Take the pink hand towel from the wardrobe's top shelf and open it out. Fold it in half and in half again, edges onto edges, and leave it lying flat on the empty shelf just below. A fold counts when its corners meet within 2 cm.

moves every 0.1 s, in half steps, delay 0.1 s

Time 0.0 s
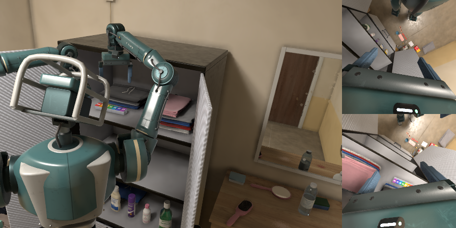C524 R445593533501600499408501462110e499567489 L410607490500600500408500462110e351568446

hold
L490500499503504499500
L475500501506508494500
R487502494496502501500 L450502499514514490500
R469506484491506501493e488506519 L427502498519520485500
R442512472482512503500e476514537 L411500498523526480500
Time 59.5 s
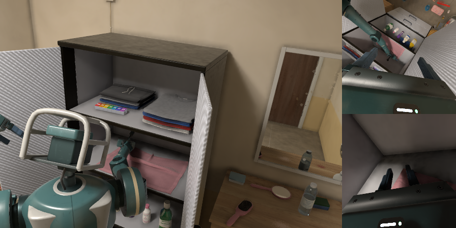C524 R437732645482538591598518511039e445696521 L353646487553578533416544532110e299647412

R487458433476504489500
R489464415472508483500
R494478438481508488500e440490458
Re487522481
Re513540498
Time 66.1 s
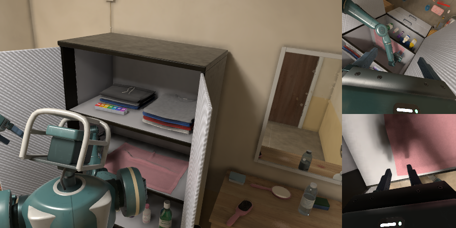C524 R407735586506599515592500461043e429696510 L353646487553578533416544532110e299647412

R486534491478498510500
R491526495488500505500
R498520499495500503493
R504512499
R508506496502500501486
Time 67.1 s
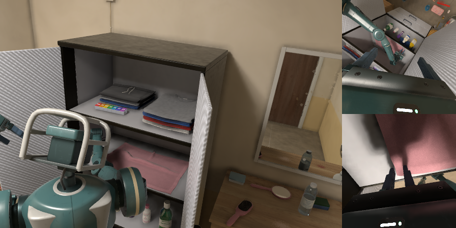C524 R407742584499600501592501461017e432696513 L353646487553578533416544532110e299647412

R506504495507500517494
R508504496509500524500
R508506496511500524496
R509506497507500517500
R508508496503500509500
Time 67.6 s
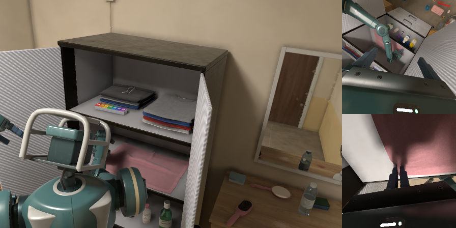C524 R408742583481598509590521462006e429704506 L353646487553578533416544532110e299647412

hold
R503508497499500497495
hold
R503506499497498497500
R511496497495496490500
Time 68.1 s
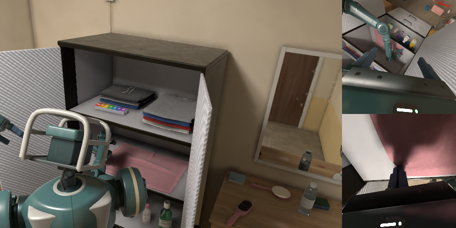C524 R409742583481598508590521462004e429705506 L353646487553578533416544532110e299647412

R523480499492492479500
R541466504492486472500
R553456512496480472500
R563466519500474479500
R566476523505472489500e531508520
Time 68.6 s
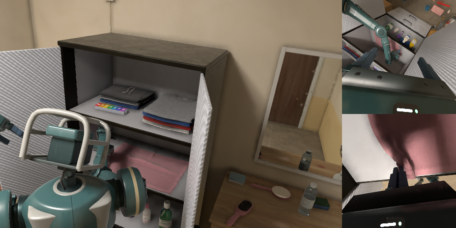C524 R420734585501600503597500475004e433699512 L353646487553578533416544532110e299647412

R558486522506476494500e529514513
R540492514505482497500
R519496508
hold
R499500502501500498500
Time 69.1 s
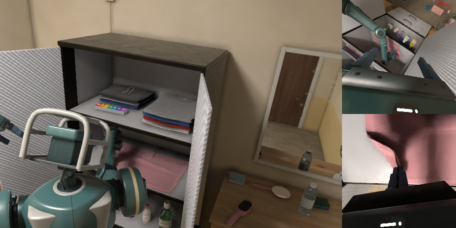C524 R429732588502600506599499488004e437701514 L353646487553578533416544532110e299647412

hold
hold
hold
R519500508500490500500
R542500519499480502500e512488514
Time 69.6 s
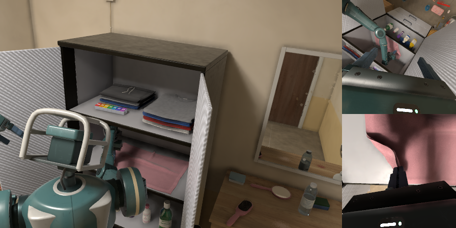C524 R430732589503600507600498490004e438701515 L353646487553578533416544532110e299647412

R569500534497470501500e523472526
R586498541497460501500e535462536
R599498545498458499500e549462538
R605500545500462500500e565468541
R611500541503468499500
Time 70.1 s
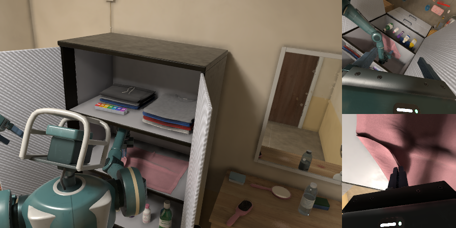C524 R453732600500600504597499523003e449692524 L353646487553578533416544532110e299647412

R613498533506476500500
R616498525509484497500
R613498514512490495500
R608498496517500493500e510532495
R592496480519506491500
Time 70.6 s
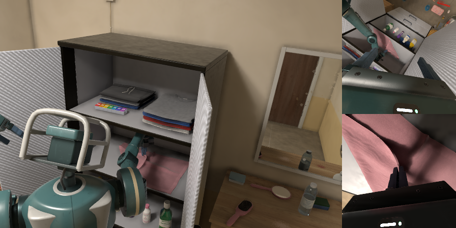C524 R483731605501599514594494534003e461694527 L353646487553578533416544532110e299647412

R567498473516510490500
R549498471513510491500
R543496463516514495500
R551492451521518494500
R557486432525526495500
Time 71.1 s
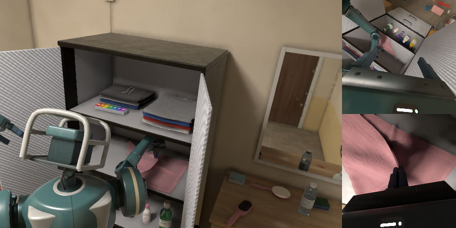C524 R498730596510595529596483522003e456707521 L353646487553578533416544532110e299647412

R556482415527534500500e450536459
R550480400528538504500e443524460
R543480394527540506500
R534480389522540509500
R524478388519538514500
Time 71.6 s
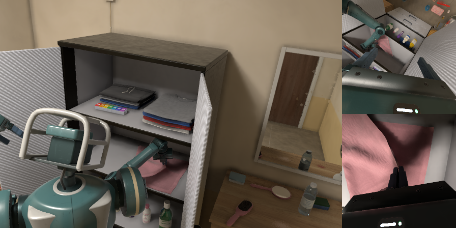C524 R510725570519586548598486486003e444714511 L353646487553578533416544532110e299647412

R510480392514534515500
R502484404510530516500
R499488429505524512500
R500490452503516509500
R498496479
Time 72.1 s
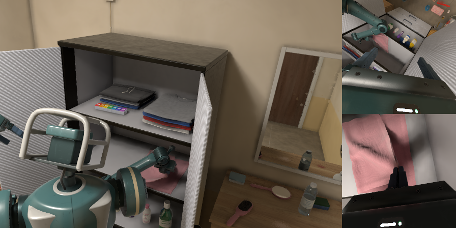C524 R512720548521584551593499463003e438714507 L353646487553578533416544532110e299647412

R500500494
R500500500
hold
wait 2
R507514492487502507500
R512530481473502513500e521486527
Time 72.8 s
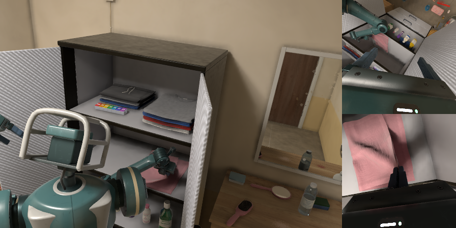C524 R512721547520586548592500462003e439714508 L353646487553578533416544532110e299647412

R516546474461502517500e524472537
R517556472454502521500e523460541
R513558479456500520500e521464534
R507556485464498516510e516474524
R504544493476500509505e508482515
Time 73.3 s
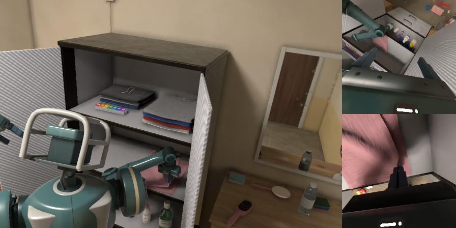C524 R516734541506598516592501461003e444706516 L353646487553578533416544532110e299647412

R503530497486500506513e505486510
R503514499493500502500e502488507
R503502497497500501518e498482508
R503488499500500500500e497478510
R503478505501500498506e498468512
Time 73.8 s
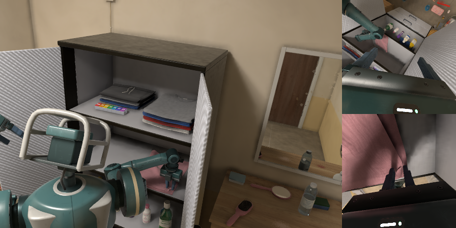C524 R516738540502600507592501461028e445701519 L353646487553578533416544532110e299647412

R506468529505500497500e497450518
R506464556509500497507e500446519
R509470593514500494500
R512482617518500491503
R515490628517500493500
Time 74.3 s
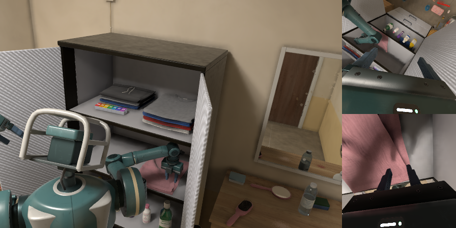C524 R518731558507599516592500461044e446691523 L353646487553578533416544532110e299647412

R519494629512500495500
R523496629504502499500
R525496623
R525496615499500502500
R523496601497500501500
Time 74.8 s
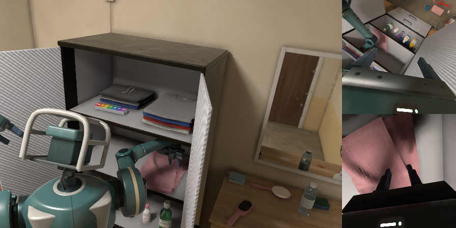C524 R523730588508598519592500461044e464685530 L353646487553578533416544532110e299647412

R519498575
R512500548
R506500523502500501500
hold
hold
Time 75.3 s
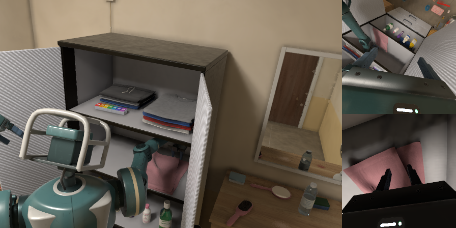C524 R527730602508598517592500461044e478681532 L353646487553578533416544532110e299647412

hold
R503510509505494497500
R509520519511486493500
R512532529516478488500
R513536533519474485500
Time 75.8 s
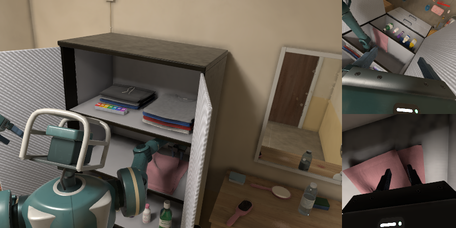C524 R528733605510596525595498469044e478684531 L353646487553578533416544532110e299647412

R512536529517478486500
R509532519513486491500
R503526509508494496500
R501520503503498499500
hold
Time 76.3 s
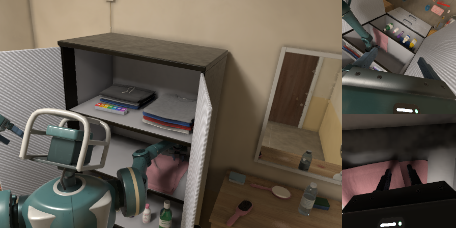C524 R530741610513593536598494480044e477689530 L353646487553578533416544532110e299647412

R500508500
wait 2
R500506500
R500506500498500499493
R496506501
R493506502499500497489
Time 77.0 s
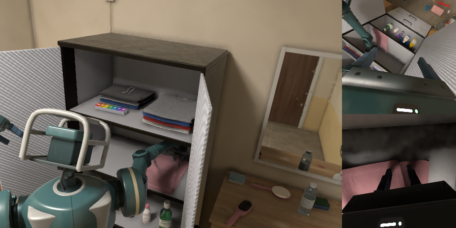C524 R529741610512593536598495481036e477689530 L353646487553578533416544532110e299647412

R493506502499500496500
R494506500497500495494
R491506501497500495500
R494506500498500493493
R491506501498500493500
